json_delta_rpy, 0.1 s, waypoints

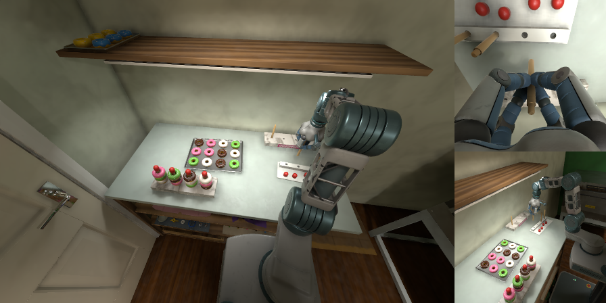R 599 -137 151, 15 -3 -99, 76 64 9, 7, tips 0 -10 157, 12 0 157, 0 16 157, -13 0 158. Base. Camera 18 174 707, 66 9 -75, 14 -99 0

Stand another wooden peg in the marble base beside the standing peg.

{"arm": {"position": {"x": 70.9, "y": 17.7, "z": 2.7}, "rotation": {"roll": 0.3, "pitch": -0.4, "yaw": -0.4}, "grip": 0.00, "thumb": {"thumb_x": 0.0, "thumb_y": 8.8, "thumb_z": -4.9}, "index": {"index_x": -12.8, "index_y": 0.0, "index_z": -7.0}, "middle": {"middle_x": -1.0, "middle_y": -16.0, "middle_z": -8.0}, "ring": {"ring_x": 15.9, "ring_y": 0.0, "ring_z": -8.9}}, "base": {"forward": 0.3, "left": 0.0, "turn_left": 0.0}}
